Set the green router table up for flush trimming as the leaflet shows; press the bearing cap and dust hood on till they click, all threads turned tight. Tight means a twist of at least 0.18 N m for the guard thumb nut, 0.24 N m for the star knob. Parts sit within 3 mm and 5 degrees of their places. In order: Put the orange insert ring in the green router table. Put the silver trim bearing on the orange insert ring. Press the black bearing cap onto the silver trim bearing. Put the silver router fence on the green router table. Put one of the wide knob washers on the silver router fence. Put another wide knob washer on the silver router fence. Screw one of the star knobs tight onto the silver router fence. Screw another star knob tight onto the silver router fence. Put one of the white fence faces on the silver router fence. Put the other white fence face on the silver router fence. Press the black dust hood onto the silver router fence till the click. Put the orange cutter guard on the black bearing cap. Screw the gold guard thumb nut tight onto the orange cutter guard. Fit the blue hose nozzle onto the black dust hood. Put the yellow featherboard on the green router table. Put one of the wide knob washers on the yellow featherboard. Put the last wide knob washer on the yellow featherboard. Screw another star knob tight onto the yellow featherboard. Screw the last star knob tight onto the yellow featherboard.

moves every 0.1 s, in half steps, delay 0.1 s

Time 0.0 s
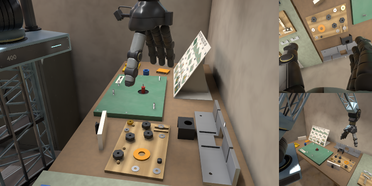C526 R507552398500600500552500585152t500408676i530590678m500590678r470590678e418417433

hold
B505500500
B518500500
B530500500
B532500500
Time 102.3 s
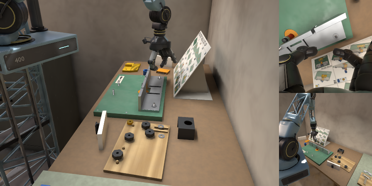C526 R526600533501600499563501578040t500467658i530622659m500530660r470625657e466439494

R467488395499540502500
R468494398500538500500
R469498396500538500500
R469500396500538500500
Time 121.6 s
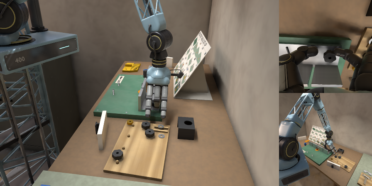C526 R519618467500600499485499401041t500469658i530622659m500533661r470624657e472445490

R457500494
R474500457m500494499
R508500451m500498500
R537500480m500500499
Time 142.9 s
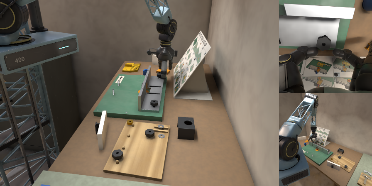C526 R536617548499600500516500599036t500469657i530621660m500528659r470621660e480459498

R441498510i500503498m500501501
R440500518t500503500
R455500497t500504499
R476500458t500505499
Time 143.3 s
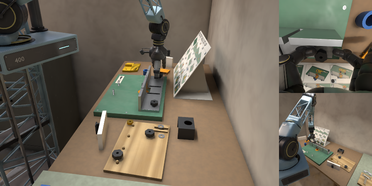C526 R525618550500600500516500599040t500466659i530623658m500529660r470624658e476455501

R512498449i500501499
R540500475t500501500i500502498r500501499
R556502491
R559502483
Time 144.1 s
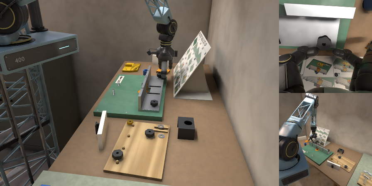C526 R535618548499600500516500599036t500469658i530622659m500528660r470625657e480459498

R441498510t500501500i500504496
R440500518
R455500497t500504499
R476500458t500505498
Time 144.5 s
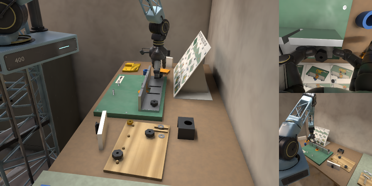C526 R525618550500600500516500599040t500466659i530622659m500529660r470625657e476455501

R511498451t500503499
R539500476t500501500
R556502491t500499500
R559502483t500499500m500496499
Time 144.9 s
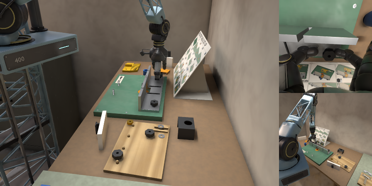C526 R528617544500600500515500599041t500469658i530622659m500533661r470625657e476454498

R544500507m500494499
R522500545m500494499
R487500549m500498500
R458500521m500501500
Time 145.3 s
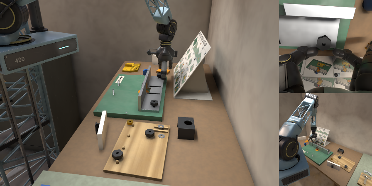C526 R535618548499600500516500599036t500469658i530622659m500528660r470625657e480459497

R441498510m500501500
R440500518
R455500497t500505499
R476500458
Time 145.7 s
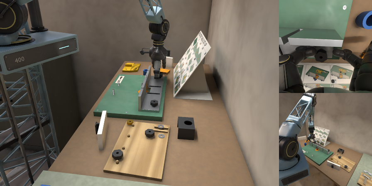C526 R525618550500600500516500599040t500465659i530622659m500529660r470625657e476455501

R512498449
R540500475t500501500
R556502491t500499500
R558502485t500499500
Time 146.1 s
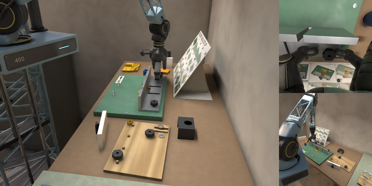C526 R528618544500600500515500599041t500469658i530622659m500533661r470625657e477454498

R541500508m500494499
R522500545m500494499
R489500549m500498500
R460500521m500501500
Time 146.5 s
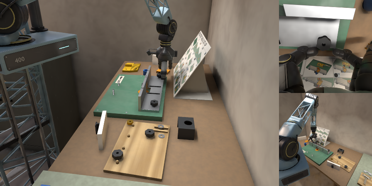C526 R535618548499600500516500599036t500469658i530622659m500528660r470625657e480459497

R441500510m500501500
R437500519
R454500496t500504499
R476500458t500506499
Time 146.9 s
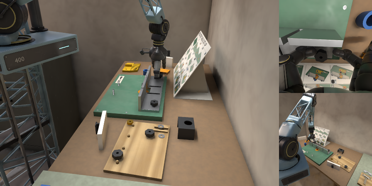C526 R525618550500600500516500599040t500465659i530622659m500529660r470625657e477456501

R512498449t500503499
R541500478t500501500
R556502491
R559502483t500499500
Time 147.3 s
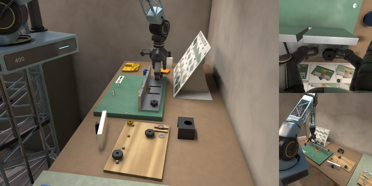C526 R528618544500600500515500599040t500469658i530622659m500533661r470625657e477454498

R543500506m500495499
R522498545m500494498
R487500549m500498499
R458500521m500501500
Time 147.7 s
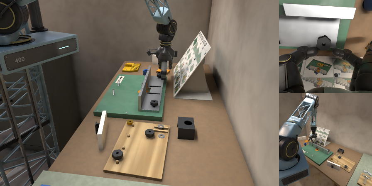C526 R535618548499600500516500599036t500469658i530622659m500528660r470625657e480459497

R441500510
R440500518t500503500
R455502497t500505499
R476500458
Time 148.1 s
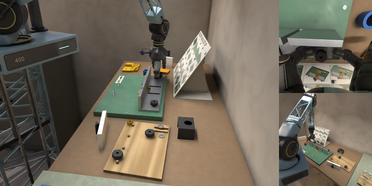C526 R525618550500600500516500599041t500466659i530622659m500529660r470625657e477456501

R511498451
R541498478t500501500
R556502491t500499500m500499500
R557502482t500499500m500495499
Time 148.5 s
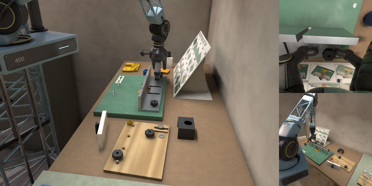C526 R528618544500600500515500599041t500469658i530622659m500533661r470625657e477454497

R541500508
R522500545m500494499
R488500551m500498500
R459500520m500501500
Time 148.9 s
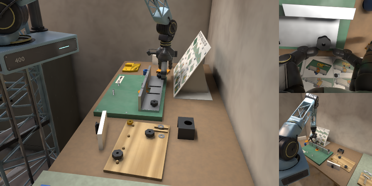C526 R535618548499600500516500599036t500469658i530622659m500528660r470625657e480459497

R441498510m500501500
R440500518
R456502496t500505499
R472500457
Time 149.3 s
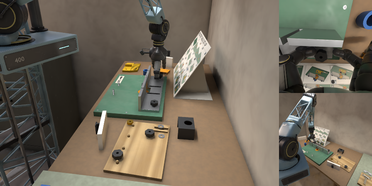C526 R525618550500600500516500599040t500465659i530622659m500529660r470625657e477456501

R489498450
R498498476t500501500
Rt500499500
Rt500499500
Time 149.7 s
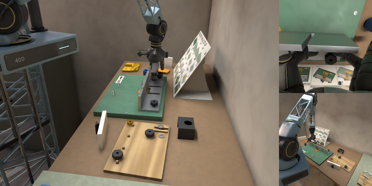C526 R523618543500600500516500599036t500469658i530622659m500529660r470625657e476453498

hold
hold
R523500502
R547498499
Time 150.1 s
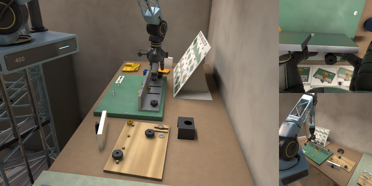C526 R523618543500600500516500599037t500469658i530622659m500529660r470625657e476453498

R561498490
R559500483
R538500512m500494498
R518498547501500498500m500494498
